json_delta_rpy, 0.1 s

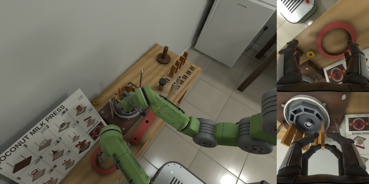R 583 -80 150, 50 -1 -86, 0 100 -1, 18, tips 18 -17 147, 18 17 147, -18 10 144, -18 -10 144. L 462 114 63, 0 0 -100, 58 81 0, 126, tips 18 74 147, 18 -74 146, -18 -74 147, -18 74 146. Base. Camera 293 222 928, 30 -45 -84, -78 -62 5

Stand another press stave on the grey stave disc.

{"right": {"position": {"x": 0.0, "y": 0.0, "z": -2.9}}}
